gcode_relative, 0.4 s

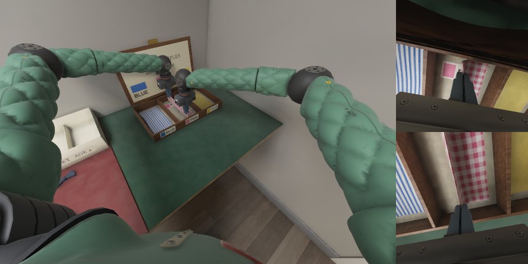R 763 241 893, 0 0 -100, 78 -63 0, 2. L 897 403 893, 0 0 -100, 77 -63 0, 2. Base. Head 13 48. Camera 143 24 1440, 65 15 -75, 23 -97 0

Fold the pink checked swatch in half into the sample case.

T1 G91 G1 X-18.1 Y14.4 Z-22.2 A-0.1 B0.0 C0.0 S17.8
T2 G91 G1 X-17.7 Y14.3 Z-23.2 A-0.1 B0.0 C0.0 S17.7
M100 (base) 0.0 -0.1 0.0
